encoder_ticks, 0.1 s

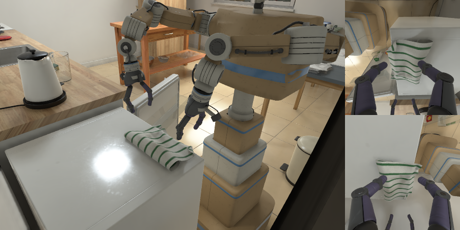R joints 106 15 -115 64 -65 33 -42, 494 -162 964, -3 26 -97, -99 -11 0, 71, tips 0 -44 146, 0 43 147. L joints 103 13 -103 76 -68 18 -18, 468 92 965, 3 -26 -97, 99 11 0, 69, tips 0 43 146, 0 -43 147. Torso joints 511. Base. Camera 930 552 1409, -56 -66 -51, -77 64 2
3255,2221,738,2777,1306,2422,1567,71,0,-44,146,0,43,147,3219,2197,877,2909,1273,2256,1846,69,0,43,146,0,-43,147,511,0,0,2048

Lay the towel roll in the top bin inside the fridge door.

3255,2221,739,2778,1306,2422,1567,70,0,-44,146,0,44,147,3219,2197,877,2909,1273,2256,1846,70,0,43,146,0,-43,147,511,23,7,2043
